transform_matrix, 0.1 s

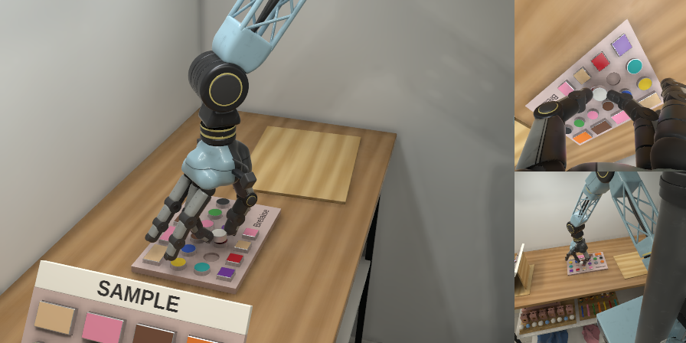R 725 134 56, 0 0 -100, 79 61 -1, 23, tips 0 -25 176, 30 108 170, 0 22 178, -30 115 166. Camera 583 1146 694, 7 -89 -46, -100 -9 3
matrix: -0.607 0.795 -0.004 0.725 0.795 0.607 -0.004 0.134 -0.001 -0.006 -1.000 0.056; gripper: 0.023; thumb: 0.000 -0.025 0.176; index: 0.030 0.108 0.170; middle: 0.000 0.022 0.178; ring: -0.030 0.115 0.166

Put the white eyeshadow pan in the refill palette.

matrix: -0.608 0.794 0.000 0.733 0.794 0.608 -0.001 0.162 -0.001 0.000 -1.000 0.055; gripper: 0.009; thumb: 0.000 -0.021 0.175; middle: 0.000 0.016 0.177; ring: -0.030 0.115 0.165
